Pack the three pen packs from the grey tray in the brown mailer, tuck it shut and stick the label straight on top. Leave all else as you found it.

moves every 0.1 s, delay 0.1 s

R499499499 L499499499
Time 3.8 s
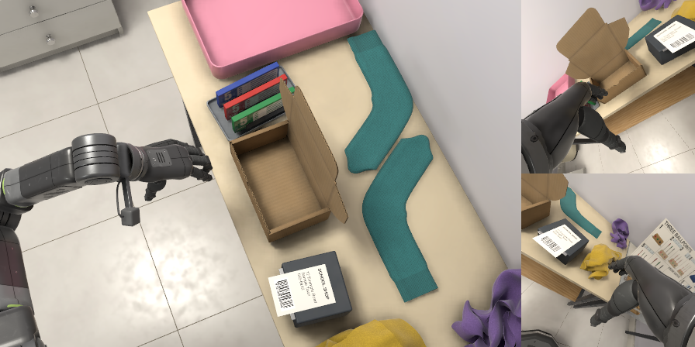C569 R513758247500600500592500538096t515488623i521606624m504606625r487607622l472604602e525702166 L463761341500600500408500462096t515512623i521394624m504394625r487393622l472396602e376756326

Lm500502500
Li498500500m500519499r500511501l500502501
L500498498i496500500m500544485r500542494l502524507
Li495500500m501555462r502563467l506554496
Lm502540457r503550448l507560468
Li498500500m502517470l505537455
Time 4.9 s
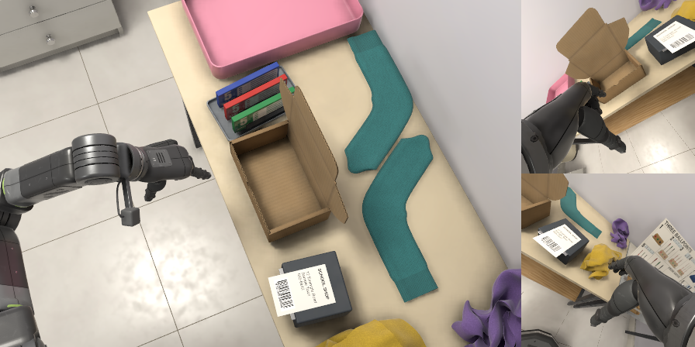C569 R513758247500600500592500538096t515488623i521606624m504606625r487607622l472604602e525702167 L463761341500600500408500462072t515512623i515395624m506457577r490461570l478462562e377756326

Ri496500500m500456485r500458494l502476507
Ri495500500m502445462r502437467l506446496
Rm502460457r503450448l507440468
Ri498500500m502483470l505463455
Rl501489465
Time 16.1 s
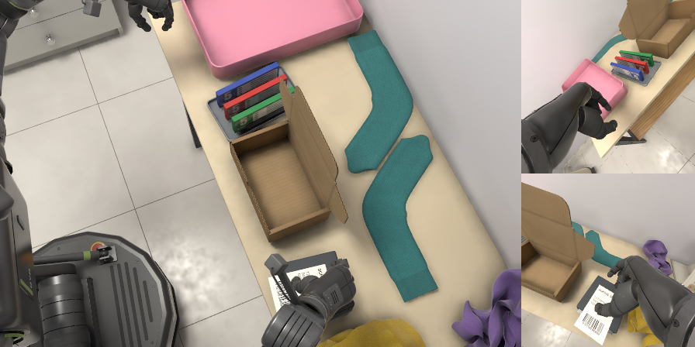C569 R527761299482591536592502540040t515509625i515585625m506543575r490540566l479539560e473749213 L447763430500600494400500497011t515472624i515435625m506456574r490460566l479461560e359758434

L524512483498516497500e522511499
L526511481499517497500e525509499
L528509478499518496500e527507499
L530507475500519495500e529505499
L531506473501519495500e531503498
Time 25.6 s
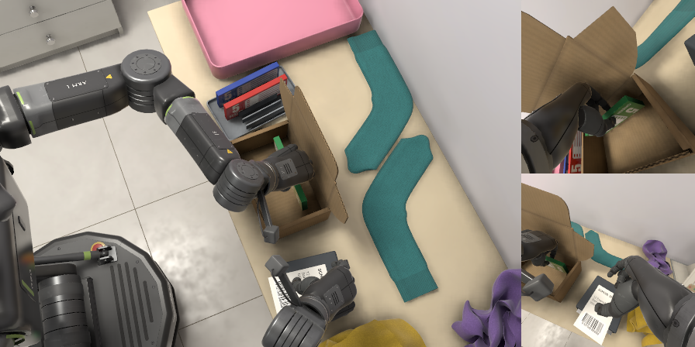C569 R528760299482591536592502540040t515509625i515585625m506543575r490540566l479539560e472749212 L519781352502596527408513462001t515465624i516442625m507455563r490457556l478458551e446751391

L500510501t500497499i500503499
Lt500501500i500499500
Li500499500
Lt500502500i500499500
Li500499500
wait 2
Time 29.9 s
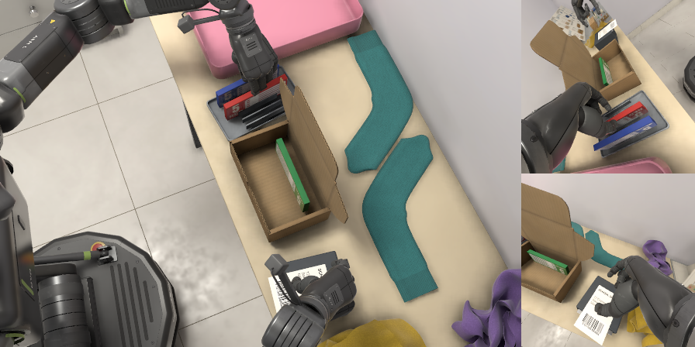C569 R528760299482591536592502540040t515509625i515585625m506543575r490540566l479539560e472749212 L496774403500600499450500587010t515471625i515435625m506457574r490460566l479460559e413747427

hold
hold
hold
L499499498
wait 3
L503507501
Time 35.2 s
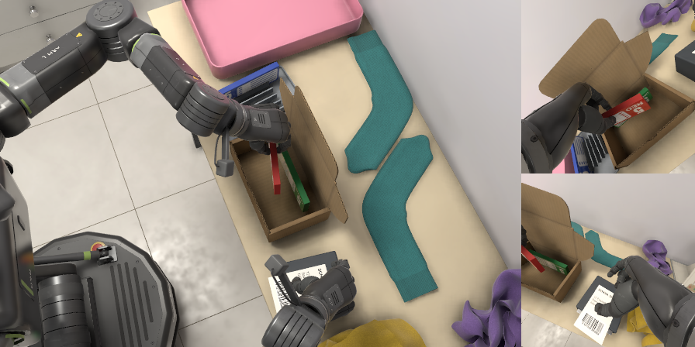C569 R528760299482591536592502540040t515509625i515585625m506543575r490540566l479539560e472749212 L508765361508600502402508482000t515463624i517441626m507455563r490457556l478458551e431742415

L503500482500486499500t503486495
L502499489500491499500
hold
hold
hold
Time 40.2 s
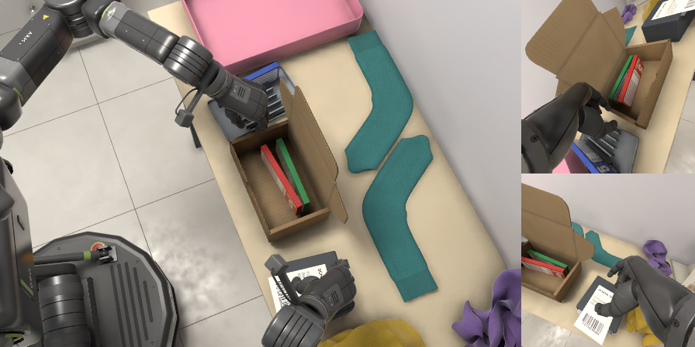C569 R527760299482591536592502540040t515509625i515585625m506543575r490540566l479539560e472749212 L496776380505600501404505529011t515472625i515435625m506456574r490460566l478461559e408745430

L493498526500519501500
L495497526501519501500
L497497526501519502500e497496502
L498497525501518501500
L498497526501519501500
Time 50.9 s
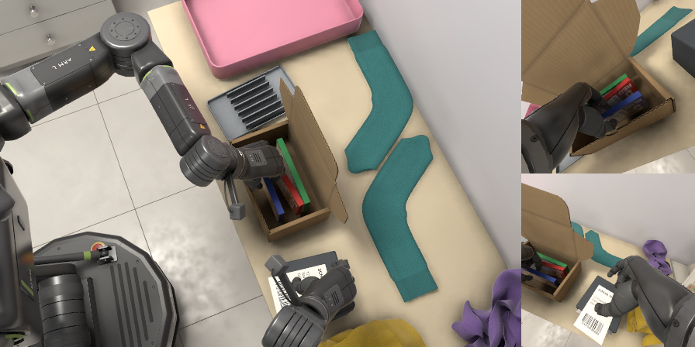C569 R528760299482591536592502540040t515509625i515585625m506543575r490540566l479539560e472749212 L505786352503600502408504462008t515469625i515436626m507457573r490460564l479461558e437744408

L499496500r500500502l500500501
L499491500
L498486500
L498483501
L497483504499500500500t500504500i500496499
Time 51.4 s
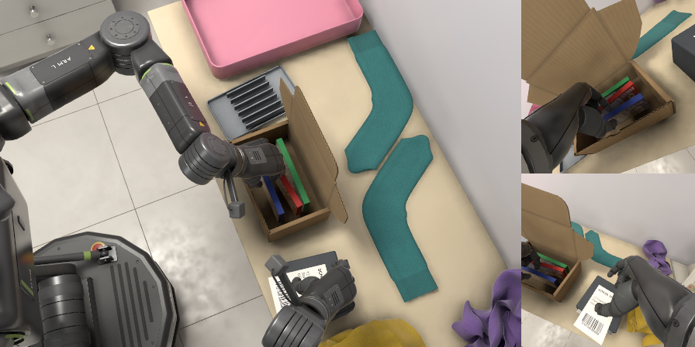C569 R528760299482591536592502540040t515509625i515585625m506543575r490540566l479539560e472749212 L505782351503600502408504462008t515469625i515436626m507457574r490460566l479461559e437743408

L497484509497500500500t500510500i500491499
L495487516496500499500t500515500i500486500e488494515
L493490523494501499500t500517500i500483500
R500499502501499501500 L491493528493501499500t500513500i500487500
R503500506503497503500 L491494530492500499500
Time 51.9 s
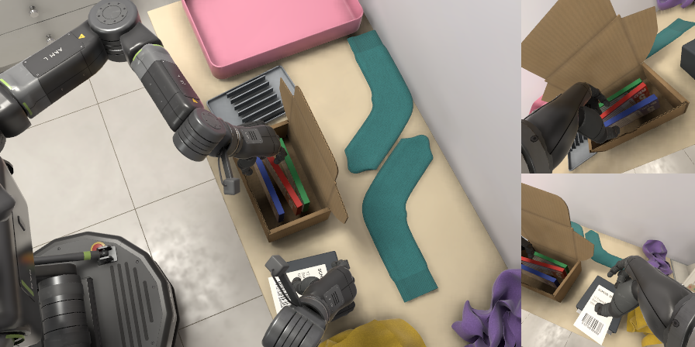C569 R528761299482591536592502540040t515509625i515585625m506543575r490540566l479539560e472749212 L503776357504600496408502462029t515484625i515422626m507457574r490460566l479461559e432740414

R507503511504493506500 L491494530492500499500
R510505515506490509500 L492493530492500499500
R511505517507489510500 L492494529493500499500
R512505518507489510500 L493494525494501499500
R510504515506490508500 L494495520495501499500
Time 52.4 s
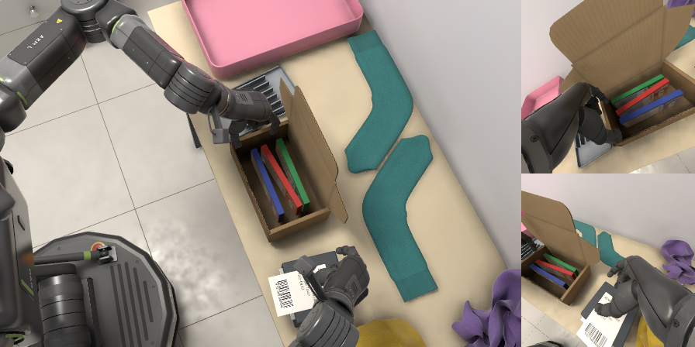C569 R532763306464584541584510553040t515509625i515585625m506543575r490540566l479539560e476750221 L499773373506598482407499462041t515491625i515415625m507457574r490460566l479461559e418742425

R507503512505493506500 L495496514496500499500e485497509
R504502507503496504500 L496497509
R501500503502498502500 L498497503499500500500
hold
R499499499
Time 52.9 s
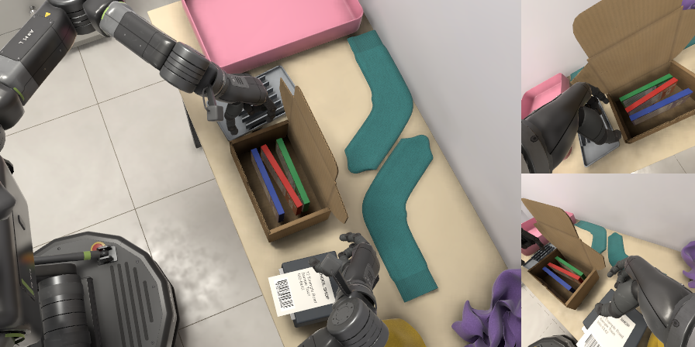C569 R534764310453578542577513562040t515509625i515585625m506543575r490540566l479539560e479750231 L497772379507597477407498463041t515492625i515415625m507457574r490460566l479461559e411741430

hold
hold
hold
R507499505 L499507498
R513499510 L500514497
R514499518 L500517497
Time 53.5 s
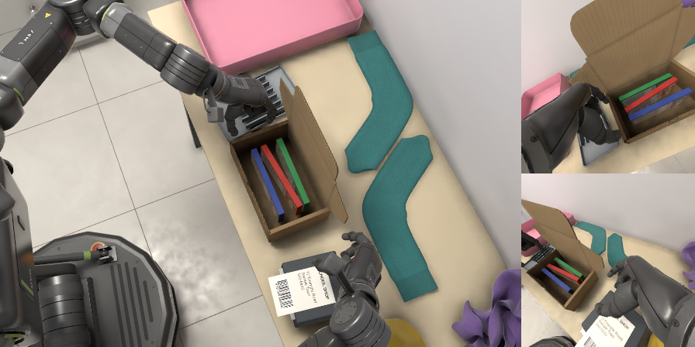C569 R535764311453578542577513562040t515509625i515585625m506543575r490540566l479539560e479750232 L497773378507597477407498463041t515492625i515415625m507457574r490460566l479461559e411742430

R509499522 L500514498
R501498521 L499513499
R495498517 L499512499
R494499509 L498516499
L499520499
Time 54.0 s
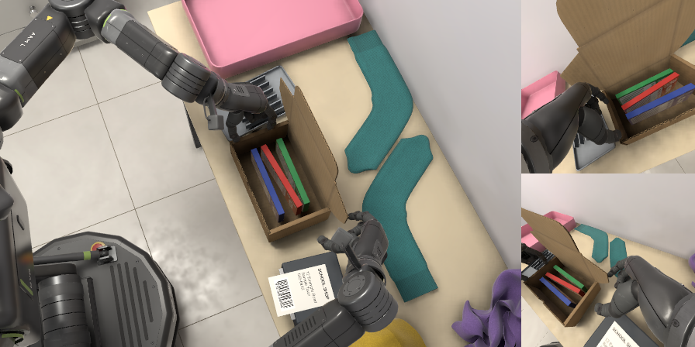C569 R538764321453578542577513562040t515509625i515585625m506543575r490540566l479539560e481747243 L498779377509597477407500463040t515492625i515416625m507457574r490460566l479461559e410745429

R501500500
L498520499
Lt500498500
Li499498501
Li499497501
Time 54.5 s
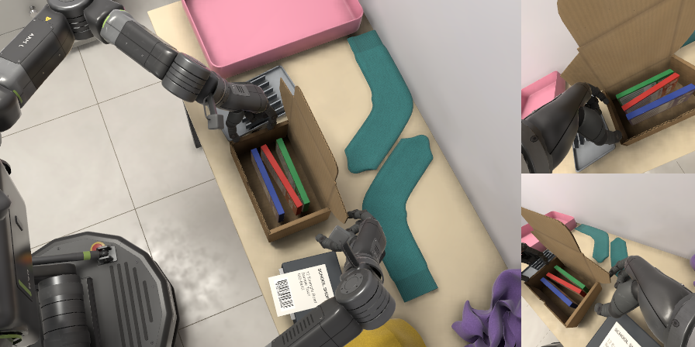C569 R538764321453578542577513562040t515509625i515585625m506543575r490540566l479539560e481747244 L498779378509597477407500463041t515493624i516417625m507457574r490460566l479461559e410745429

Lt500497500
Li499497500
R502500501 Lt500496500i499496500
R503500502 Li498496500
hold
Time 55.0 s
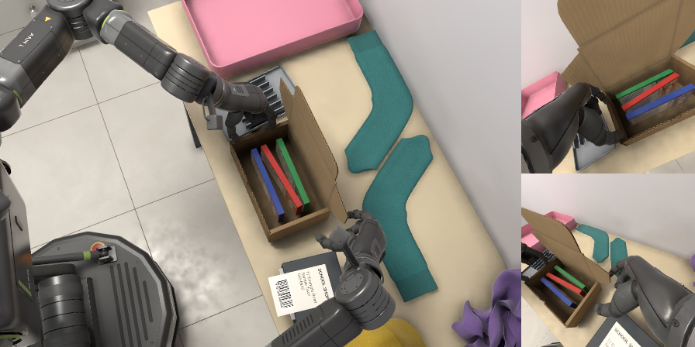C569 R538764321453578542577513562040t515509625i515585625m506543575r490540566l479539560e481747244 L498779378510597477407500463041t515492624i515416625m507457574r490460566l479461559e410745429

Lt500496501
hold
R501500500 Li499496500
R497500498 Lt500496501
R490500495
R484501494499501499500 Lt500495500
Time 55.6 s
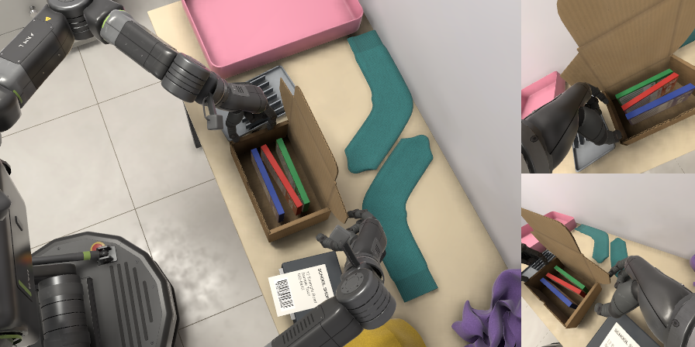C569 R538764322453578542577513562040t515509625i515585625m506543575r490540566l479539560e481747243 L498779377509597477407500463041t515492624i515416625m507457574r490460566l479461559e410745429

R481501495498502497500 Li499495500
R479502498497504495500
R478503502496505494500
R478505506495505494500i500497500
R479505509495505494500i500496500e497500487
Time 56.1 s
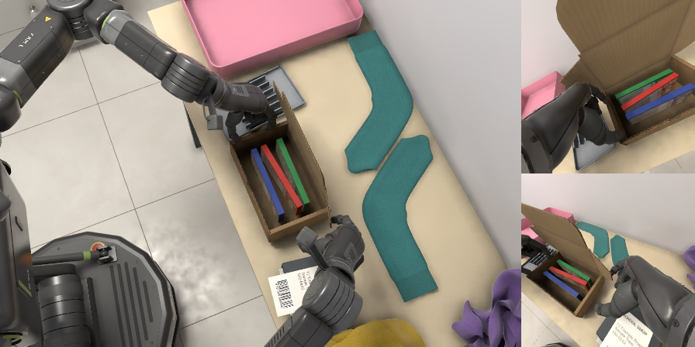C569 R528765319461582541582510557042t515509625i515587625m506543575r490540566l479539560e478752232 L498779377509597477407500463041t515492624i515415625m507457574r490460566l479461559e410745429

R481506512494506493500 Li499496501
R483506514493507493500 Lt501495501
R484508516491508492500i501497501
R487510517490508492500 Li499495500
R492513516490507492500 Lt501495500i500501500
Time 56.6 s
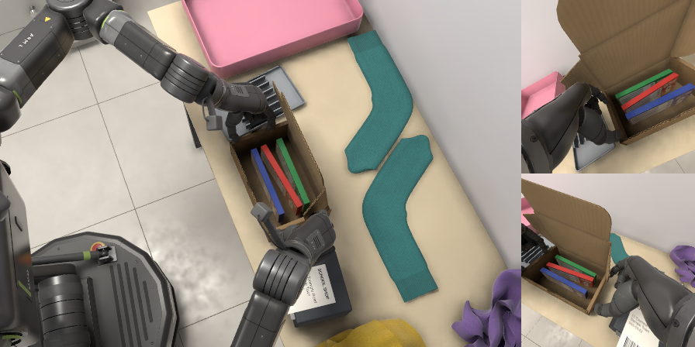C569 R519768324478591535589504545041t515509625i514585625m506543575r490540566l479539560e478752229 L498779377509597477407500463040t515491625i515415626m507457574r490460566l479461559e410745429

R498515512491504494500i501497500 Lt501489499i501508499m500500498r500499498l500499498
R503517507492502496500i501498500 Lt501482498i501516498m500500497r500500497l501500497
R506518502494500499500i501500500 Lt501481498i501517498m500500497l501499497
R505517500496499500500 Lt500485499i500513499m500500497r500500497l501499497
R503517500 Lt500490500i500508500m500500497r500500497
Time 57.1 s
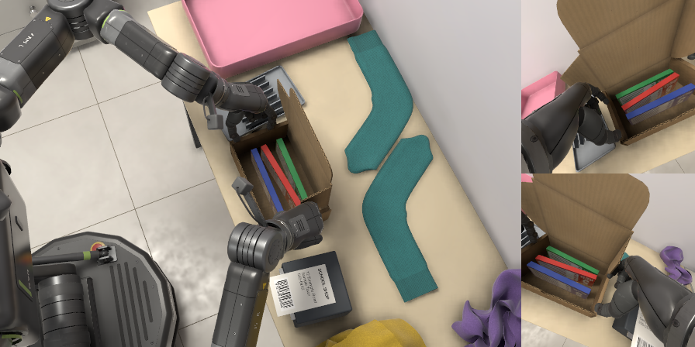C569 R518775328489597523592502539039t515509625i515582626m506543575r490540566l479539560e479751235 L498779378509597477407500463039t515491624i516417625m507457571r491460563l479461557e410745429

R501517501i501502500 L498520498t500493500i500505500m500500497l500500498
R500518500 Lt500495500i500503500m500500497r500500497l500500498
R500521500i501503500 L498514499t500496500i500503500m500500499r499499499
Ri500504500 L499502500t500500501i500501501m500500502r500500502l500500502
R500521501t499500500 L500487501500500502500t500495501i500508501m500500508r500500507l500501506
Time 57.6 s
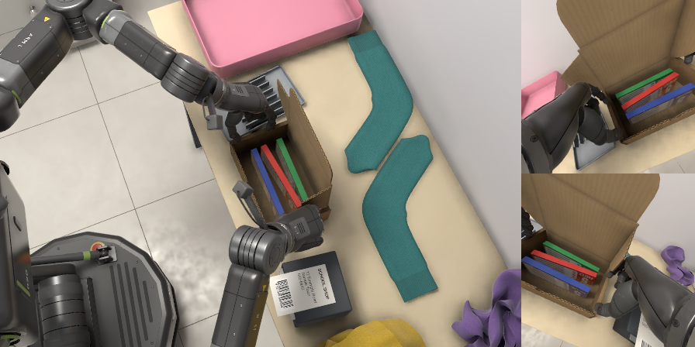C569 R518778328490597523592500539039t516509624i516582625m506543575r490540566l479539560e479754234 L498779377509597477407499463037t515488624i516416625m507457567r490460559l479460553e410745429

Ri499505500 L501472501t500490500i500513500l500501506
Rt498502500i499507500 L504457500499500497500t500489500i500512500e503481500
Ri499508500 L507450499499500495500t500490500i500512500
Ri499508500 L510444498499500493500t500491500i500510500
Rt498502500i499509500 L512444497499500492500t501485496i502516496m500500498r500500499l500500499
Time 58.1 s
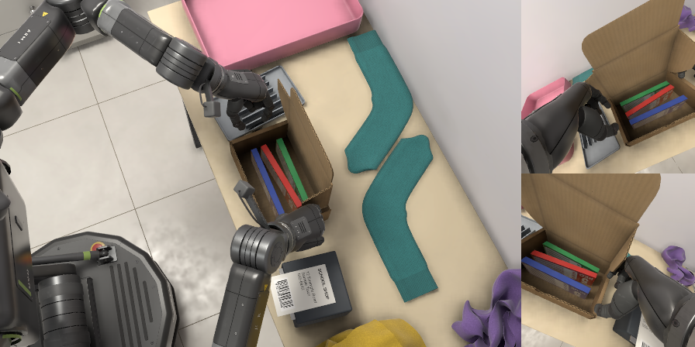C569 R519779328490597523592500539040t516507624i515581625m506543575r490540566l479539560e479753234 L498767378510597476407500463020t515478625i516429625m507457575r490460566l479461560e412739429

L512445496499500491500t500499500i500502500m499500500r499500500l501500500
Ri500510501 L513445496499500491500t499500500i499500500l501500500e510478494
Rt499502501 L519450495499500493500t501487496i501512496m500500499r500500498l500500499
Ri500511501 L530458494499500494500t500501501i499498501m500499500r501500500l500500501
Rt499502501 L537472492t501495499i501504499m500500499l500500499
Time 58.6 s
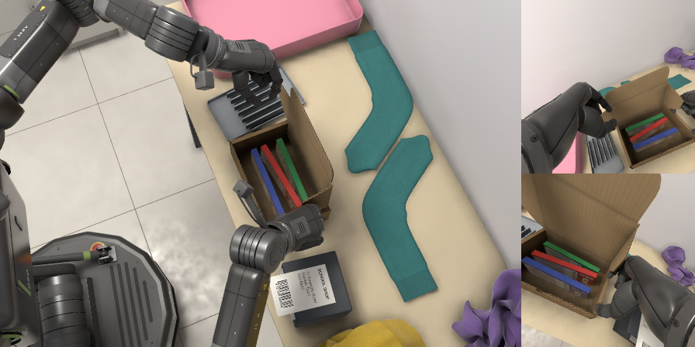C569 R518779328490597523592500539040t515508624i515582625m506543575r490540566l479539560e479754234 L504737376524594475408514463007t515469624i516439625m506457574r490460566l479461559e417729426

Ri500512500 L536487493500499498500t499508502i498491502m500500501r500500501l500500501
L526497496i499494501
Ri500513499 L514501499
Rt498502500i500514499
Ri500515499 L502501501500500500500
